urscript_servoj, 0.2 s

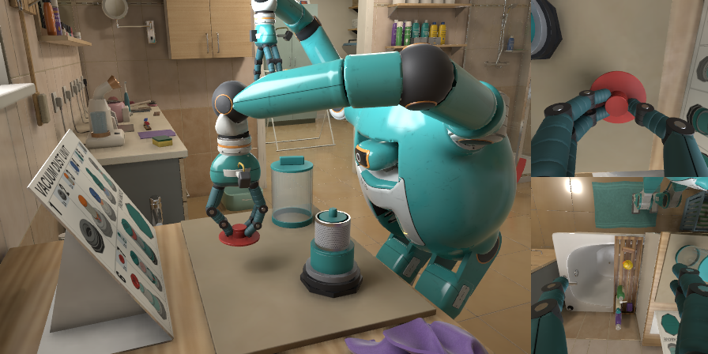R joints 37 134 23 108 -37 103 129, 319 -302 336, 0 0 -100, 0 100 0, 126, tips 0 -75 146, 12 74 147, -12 74 147. L joints 128 56 -99 80 -69 79 37, 587 158 98, 1 -1 -100, 98 -18 1, 17, tips 0 16 144, 12 -19 146, -12 -18 146. Torso joints 402. Base. Camera 814 835 417, -37 -88 -30, -92 40 -3
servoj([0.6485, 2.3453, 0.3931, 1.8780, -0.6441, 1.8062, 2.2595]) # right
rq_move(0) # right
set_thumb([0.000, -0.075, 0.146]) # right
set_index([0.012, 0.074, 0.147]) # right
set_middle([-0.012, 0.074, 0.147]) # right
servoj([2.2288, 0.9773, -1.7312, 1.4037, -1.1977, 1.3865, 0.6394]) # left
rq_move(220) # left
set_thumb([0.000, 0.016, 0.144]) # left
set_index([0.012, -0.019, 0.146]) # left
set_middle([-0.012, -0.018, 0.146]) # left
set_torso([0.402])
set_base([0.000, 0.000, 0.0000])

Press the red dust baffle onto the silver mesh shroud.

servoj([2.2999, 1.0941, -1.7123, 1.5149, -1.1733, 1.4563, 0.6807]) # left
rq_move(249) # left
set_thumb([0.000, -0.007, 0.133]) # left
set_index([0.012, 0.001, 0.139]) # left
set_middle([-0.012, 0.001, 0.138]) # left
set_base([0.000, 0.000, 0.0001])
